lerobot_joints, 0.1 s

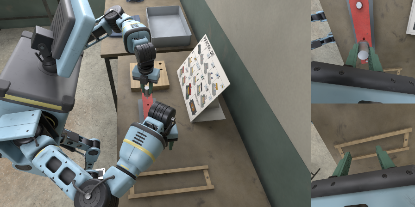R joints 123 50 -79 101 95 -103 -38, 510 -270 1002, 0 0 -100, 100 0 0, 60. L joints 143 14 -98 91 114 -88 143, 479 17 1040, 0 0 -100, 93 -36 0, 24. Torso joints 383. Base. Camera 446 -709 1757, 7 66 -75, 99 -11 -1
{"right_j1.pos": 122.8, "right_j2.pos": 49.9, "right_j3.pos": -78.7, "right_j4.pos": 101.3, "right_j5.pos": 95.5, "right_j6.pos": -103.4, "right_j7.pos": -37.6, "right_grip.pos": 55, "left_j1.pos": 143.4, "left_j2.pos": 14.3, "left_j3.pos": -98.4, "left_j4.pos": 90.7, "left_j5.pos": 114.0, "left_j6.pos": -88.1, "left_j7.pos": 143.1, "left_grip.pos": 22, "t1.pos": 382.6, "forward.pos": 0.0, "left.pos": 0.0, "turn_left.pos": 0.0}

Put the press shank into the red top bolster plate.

{"right_j1.pos": 122.8, "right_j2.pos": 49.8, "right_j3.pos": -78.7, "right_j4.pos": 101.5, "right_j5.pos": 95.5, "right_j6.pos": -103.4, "right_j7.pos": -37.4, "right_grip.pos": 55, "left_j1.pos": 141.4, "left_j2.pos": 13.5, "left_j3.pos": -99.5, "left_j4.pos": 91.6, "left_j5.pos": 111.8, "left_j6.pos": -85.6, "left_j7.pos": 145.5, "left_grip.pos": 0, "t1.pos": 382.6, "forward.pos": 0.1, "left.pos": 0.0, "turn_left.pos": 0.0}
